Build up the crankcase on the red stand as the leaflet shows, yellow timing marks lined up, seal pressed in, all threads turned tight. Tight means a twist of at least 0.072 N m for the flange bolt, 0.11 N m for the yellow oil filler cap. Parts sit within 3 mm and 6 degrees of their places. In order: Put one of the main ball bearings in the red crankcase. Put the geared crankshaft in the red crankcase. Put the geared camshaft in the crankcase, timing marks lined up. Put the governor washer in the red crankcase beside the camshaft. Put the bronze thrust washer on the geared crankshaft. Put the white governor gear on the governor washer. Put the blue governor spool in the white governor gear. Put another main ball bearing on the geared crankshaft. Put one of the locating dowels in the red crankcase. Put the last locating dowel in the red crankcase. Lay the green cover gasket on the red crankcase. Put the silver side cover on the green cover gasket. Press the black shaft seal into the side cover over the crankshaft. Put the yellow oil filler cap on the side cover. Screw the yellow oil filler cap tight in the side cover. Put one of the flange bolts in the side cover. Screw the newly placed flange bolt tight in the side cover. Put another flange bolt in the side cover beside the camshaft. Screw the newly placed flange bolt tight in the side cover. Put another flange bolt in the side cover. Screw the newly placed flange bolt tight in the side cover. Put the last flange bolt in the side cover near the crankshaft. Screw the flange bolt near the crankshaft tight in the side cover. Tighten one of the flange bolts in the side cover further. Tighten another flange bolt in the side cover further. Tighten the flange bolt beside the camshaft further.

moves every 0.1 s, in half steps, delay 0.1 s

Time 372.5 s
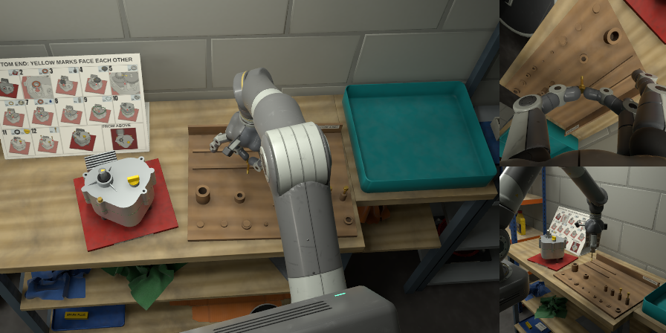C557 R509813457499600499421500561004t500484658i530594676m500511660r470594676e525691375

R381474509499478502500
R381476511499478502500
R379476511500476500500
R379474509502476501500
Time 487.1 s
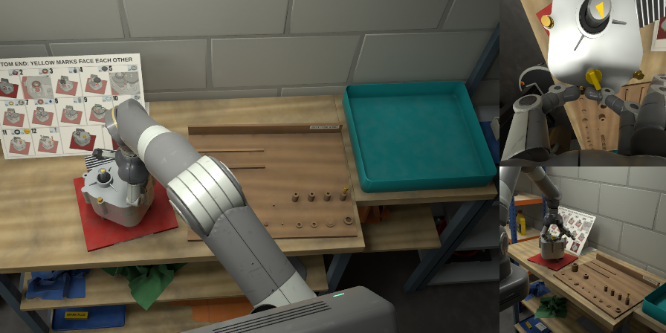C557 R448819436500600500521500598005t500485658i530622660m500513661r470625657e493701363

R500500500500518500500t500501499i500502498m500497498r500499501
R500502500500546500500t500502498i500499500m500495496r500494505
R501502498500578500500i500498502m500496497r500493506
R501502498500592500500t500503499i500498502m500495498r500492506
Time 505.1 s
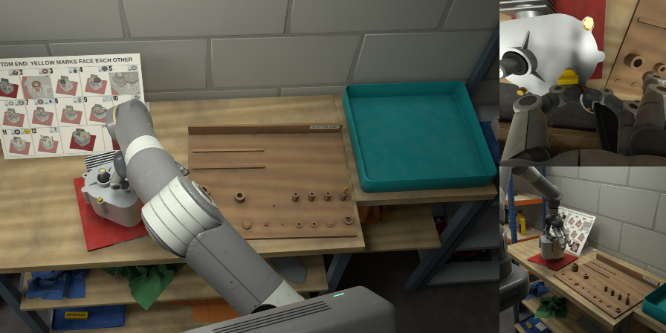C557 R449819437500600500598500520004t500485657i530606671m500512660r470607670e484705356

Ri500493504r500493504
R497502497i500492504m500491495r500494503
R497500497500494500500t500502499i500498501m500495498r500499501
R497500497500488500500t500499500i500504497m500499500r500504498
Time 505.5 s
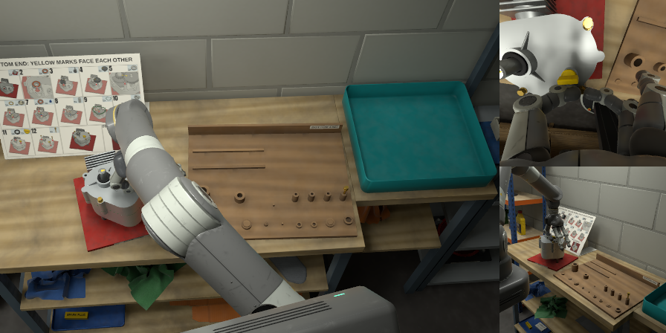C557 R449819437500600500598500521004t500485658i530599674m500512660r470600674e484705356

R497500497500466500500t500498500i500506497m500501500
R497500497500430500500t500497500m500503500
R498502499500404500500t500497500m500503500
R499500502500398500500
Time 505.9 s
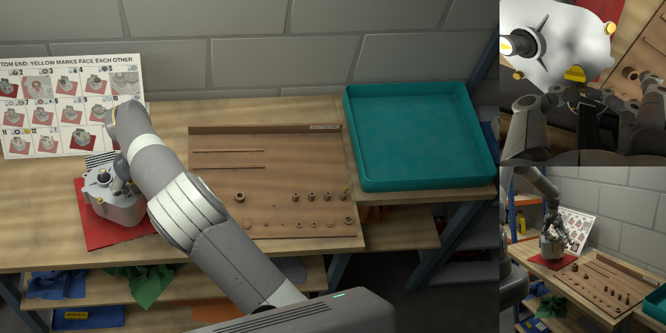C557 R448819436500600500578500563009t500482658i530605671m500515660r470604672e488703359

R499500502500400500500m500501500
R500500500500400500500i500505497m500501500r500506496
R500498500500422500500i500512492r500513491
R500498500500464500500i500515490r500514490
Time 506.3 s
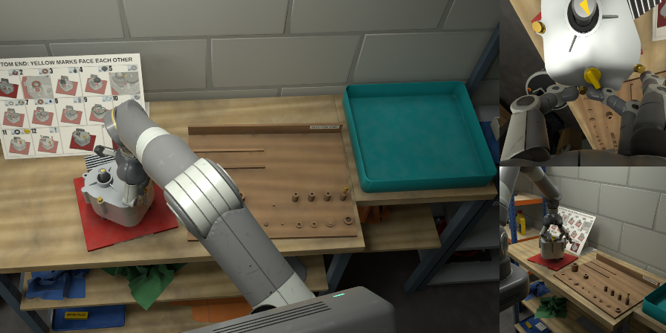C557 R448819436500600501517499598011t500481657i530611668m500516660r470610668e494701364

R500500500i500512491r500512491
Ri500508494r500508493
Ri500504496r500505496
Rt500505501i500502498m500495500r500504497
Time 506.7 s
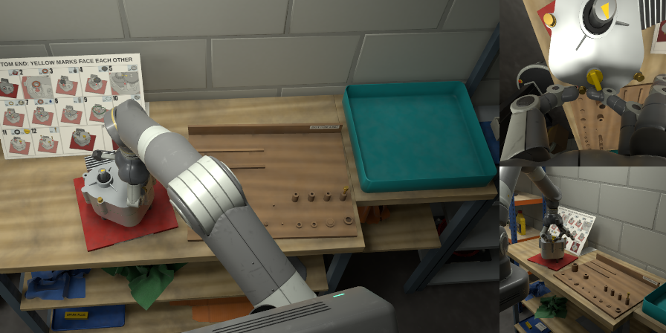C557 R448819436500600501514499599012t500481657i530622659m500516660r470623658e494701364

R500500500500504500500
R500500500500508500500t500505500i500504496m500494499
R500500500500510500500t500499500m500498500
R502502501500530500500t500501498i500503497m500496498r500499501
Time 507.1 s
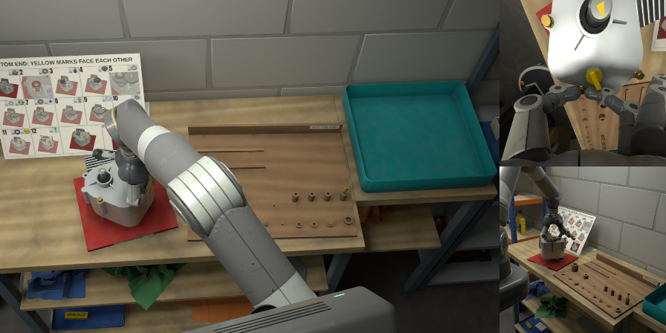C557 R448819436500600501519499598005t500485659i530620661m500512661r470625657e493701364

R502502499500564500500t500502498i500501499m500495497r500496503
R501502498500588500500t500503498i500499501r500495505
R501502498499596502500i500498501r500495504
R499502498499596502500i500499501r500493506e468512475
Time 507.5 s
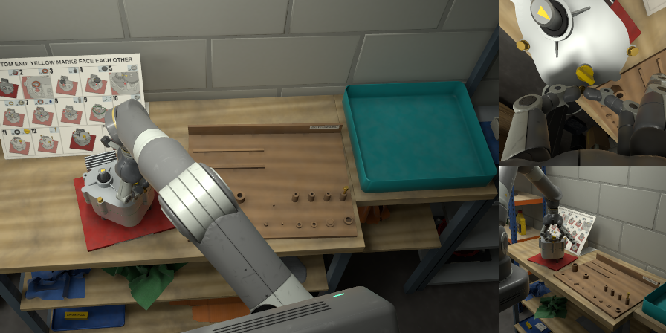C557 R448819437500600500572500570004t500484658i530618663m500512660r470620661e489702360

R499502498500596500500i500499501r500493505
R499500498501574498500i500496503m500495498r500496503
R499500498500534500500t500503499i500497502m500494498r500498501
Rm500494497r500496503
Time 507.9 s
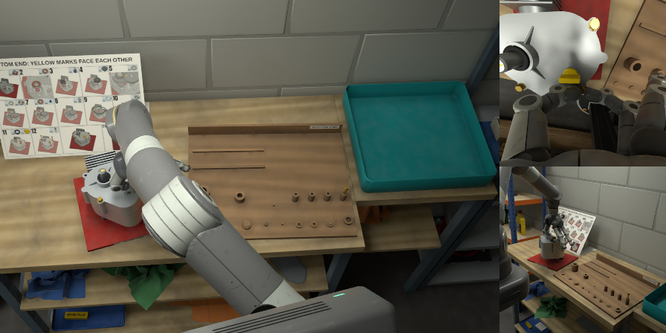C557 R449819437500600500597500524004t500485657i530614666m500512660r470613666e484704356

Rt500504498i500496503m500493497r500494504
R497502497i500493505m500492496r500494504
R497502497500496500500t500502499i500497502m500496498r500499501
R497500497500490500500t500499500i500503498m500499500r500504497
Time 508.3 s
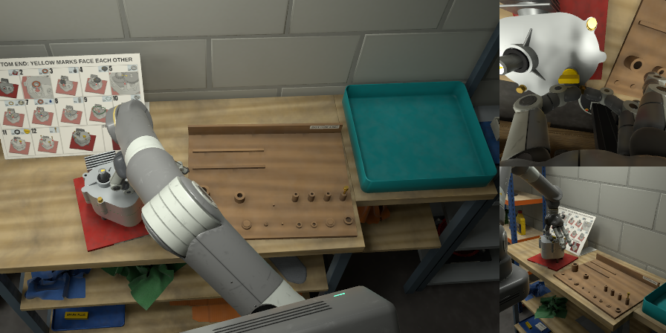C557 R449819437500600501597500525004t500485658i530609669m500512660r470608670e484704356

R497500497500466500500t500498500m500501500
R499500498500428500500t500496500m500503500
R498502499500404500500i500501499m500503500
R499500502500398500500
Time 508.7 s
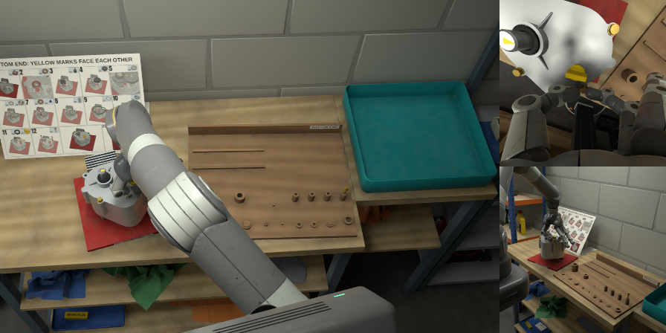C557 R448820436500600500575500567010t500482658i530614666m500515660r470612667e488702359

R499500502500400500500
R500500500500400500500i500503497m500501500r500504498
R500498500500424500500i500506495r500508494
R500498500500466500500i500508494r500509493
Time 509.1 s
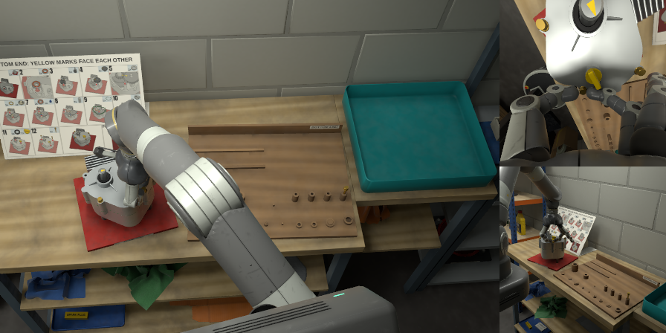C557 R448820436500600500513500599012t500481657i530617663m500517660r470616664e494700364

R500500500i500507494r500507494
R500500500500500500500r500505496
Ri500502498
hold
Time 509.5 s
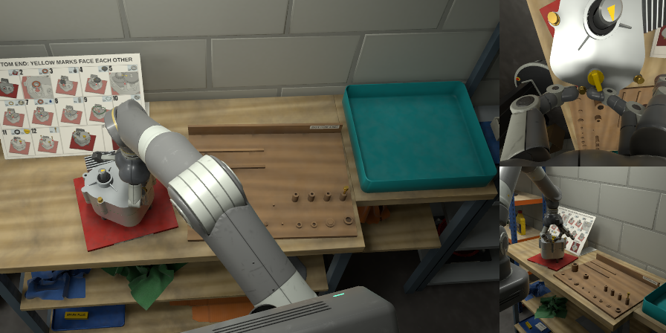C557 R448819436500600501509499600012t500481657i530623658m500517660r470624658e494700364

R500500500500504500500t500505501i500501499m500495500r500501499
R500502500500510500500
R502502501500514500500t500505500m500495500
R502500501500512500500t500501500m500498500
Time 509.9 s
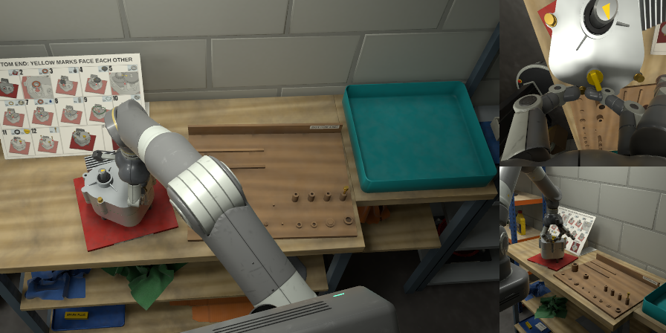C557 R448820436500600501516500599005t500485658i530624657m500513661r470625657e493701364

R502500501500530500500t500501499i500499501m500497498r500499501
R502500501500566500500t500502498i500496504m500495497r500496504
R501502498500588500500i500494505r500494505
R501502498500596500500t500503498i500492506m500495498r500494505
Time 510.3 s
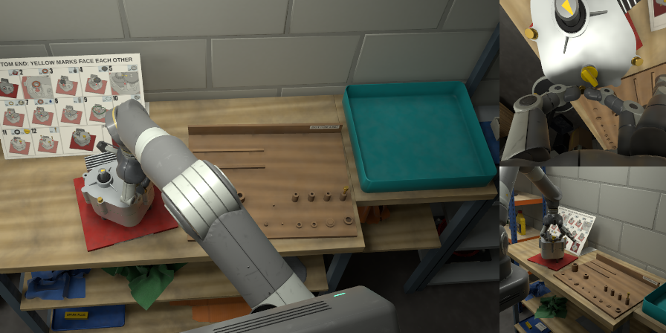C557 R448820437500600501557500582004t500485658i530621660m500512660r470621661e490702361

R501502498500596500500i500492506m500494497r500496504
R501502498500596500500t500504498i500492506m500493497r500498502
R499502498500574500500i500492505m500492496r500497502
R499502498500534500500t500505497i500492505r500495504
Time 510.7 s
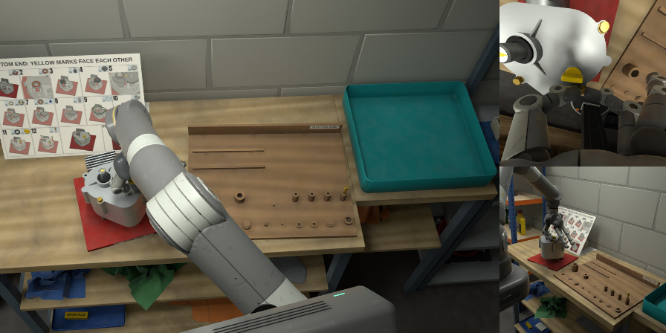C557 R449820437500600501596500528004t500485658i530611668m500512660r470615665e485704357

R499502498500508500500i500492505m500491495r500494504
Ri500492505r500494504
Ri500492504
R499500498500494500500t500503499i500498501m500495498r500500501
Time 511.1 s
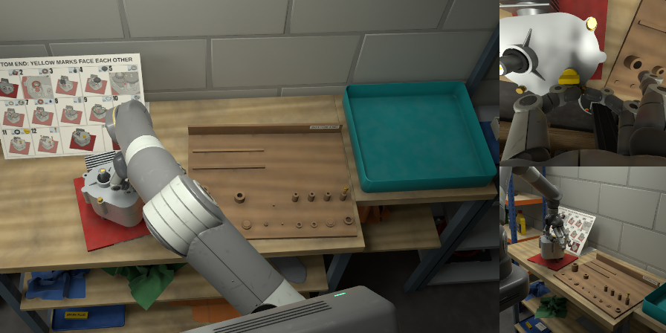C557 R449820437500600501597500524004t500485658i530601673m500512660r470608670e484704356

R499500498500490500500t500500501i500505497m500499500r500503498
R499500498500466500500t500498500m500502500
R499500498500428500500t500496500m500503500
R498500499500406500500m500503500r500503498
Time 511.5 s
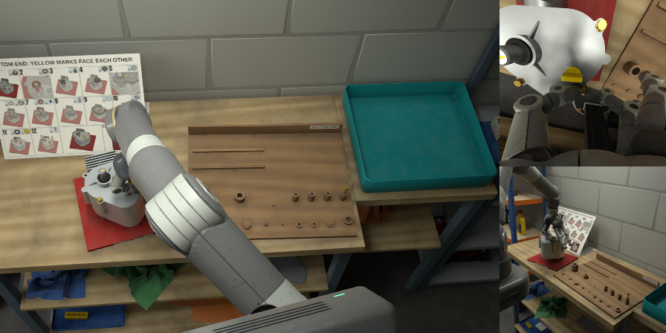C557 R448820436500600501586500551008t500484658i530605671m500514660r470608671e487703358

R499500502500400500500
R499500502500398500500m500501500r500503498
R499500502500400500500i500506497m500501500r500505496e522494518
R500498500500424500500i500512493r500506496
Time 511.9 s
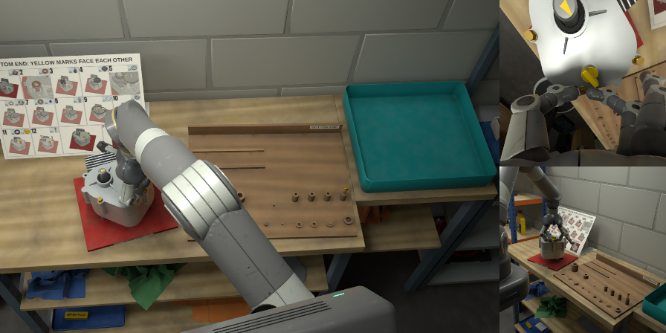C557 R448820436500600501525499597011t500481658i530607670m500516660r470611668e493701363

R500500500500464500500i500513491
Ri500509492r500505496
R502500501r500508494
Ri500508493r500509493
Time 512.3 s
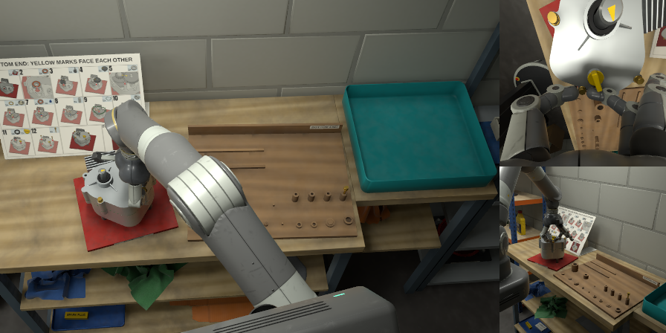C557 R448820436500600501509499600012t500481658i530617664m500517660r470618663e494700364

R502500501498496499500t500505500i500508493m500495500r500507494
R500500500498488499500
R500500500500488500500t500505500m500495500
R500500500502498501500t500499500m500495500
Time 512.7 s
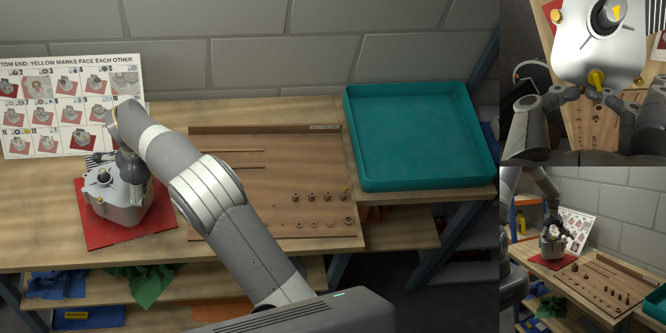C557 R448820436500600500503500600005t500484658i530622659m500513661r470625657e494700364

R502500501500530500500t500501499i500502498m500497498r500499500
R502502501500574500500t500502497i500499500m500495496r500497503
R501502498500602500500t500503498i500497502m500496497r500494505
R501502498500608500500t500504498i500497502m500495498r500493506
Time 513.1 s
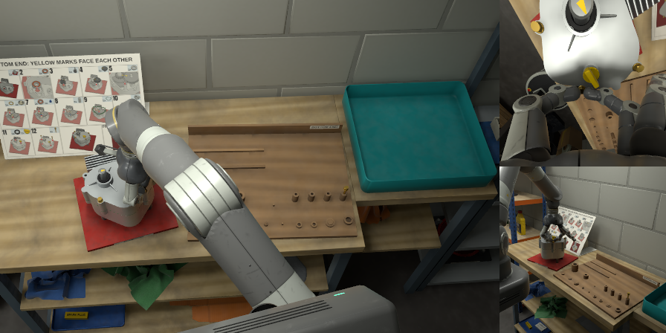C557 R448820437500600500549500587004t500484657i530617663m500512660r470622659e491701361

R499502498500608500500i500499501
R499502498500610500500t500504498i500501500m500493497r500497502
R499502498500584500500t500505498i500499500r500498501
R499502498500538500500i500497502m500492496r500499501
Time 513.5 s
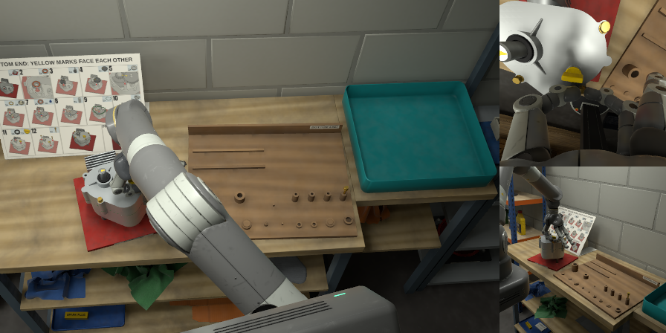C557 R449819437500600500596500528004t500485658i530613666m500512660r470610669e485704357

Ri500493505m500491495r500499500
Rt500505497i500492505
Rr500500499
R499500498500496500500t500503499i500500499m500495498r500503498
